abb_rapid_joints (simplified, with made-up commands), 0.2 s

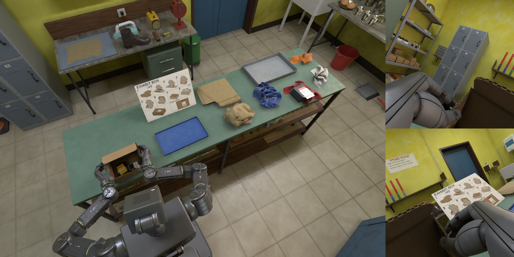R joints 40 26 -68 111 -37 -82 149, 579 -52 996, 87 43 -25, 49 -84 23, 3, tips 15 37 103, 17 55 106, 4 51 106, -11 45 102, -23 46 92. L joints 46 50 -73 117 -30 -69 164, 586 167 996, 84 -49 -25, -54 -81 -22, 0, tips 16 -35 104, 18 -48 107, 4 -46 106, -10 -41 101, -22 -43 91. Torso joints 728. Base. Camera -109 -87 2177, 47 -24 -85, -48 -88 -1
T_ROB_R: MoveAbsJ [40.1,25.7,-67.6,110.5,-37.5,-81.8,149.4], v10, fine, tool0;
T_ROB_R: g_MoveTo 2.8;
T_ROB_R: Set_thumb [14.9,37.4,103.1];
T_ROB_R: Set_index [17.5,54.6,105.7];
T_ROB_R: Set_middle [3.7,51.0,106.0];
T_ROB_R: Set_ring [-10.9,44.9,101.7];
T_ROB_R: Set_little [-23.3,46.2,91.9];
T_ROB_L: MoveAbsJ [46.1,50.0,-73.3,116.9,-30.1,-69.1,163.7], v10, fine, tool0;
T_ROB_L: g_MoveTo 0.0;
T_ROB_L: Set_thumb [15.8,-35.0,103.7];
T_ROB_L: Set_index [18.4,-48.4,107.2];
T_ROB_L: Set_middle [3.7,-46.0,105.6];
T_ROB_L: Set_ring [-10.0,-41.3,101.0];
T_ROB_L: Set_little [-22.4,-43.0,91.3];
Set_torso [727.7];
Set_base [0.0,0.0,0.0];

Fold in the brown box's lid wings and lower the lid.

T_ROB_R: MoveAbsJ [34.9,24.7,-67.1,111.3,-42.9,-81.6,140.2], v150, fine, tool0;
T_ROB_R: g_MoveTo 0.0;
T_ROB_R: Set_thumb [15.2,54.2,95.1];
T_ROB_R: Set_index [17.3,39.9,101.8];
T_ROB_R: Set_middle [4.0,41.7,102.6];
T_ROB_R: Set_little [-23.2,45.7,91.9];
T_ROB_L: MoveAbsJ [41.6,49.6,-72.9,118.3,-34.5,-70.8,154.6], v150, fine, tool0;
T_ROB_L: Set_thumb [15.4,-54.0,93.9];
T_ROB_L: Set_index [16.2,-29.0,100.0];
T_ROB_L: Set_middle [4.0,-40.0,102.8];
T_ROB_L: Set_ring [-9.8,-41.4,101.2];
T_ROB_L: Set_little [-22.6,-42.7,91.2];
Set_base [0.0,0.1,0.0];
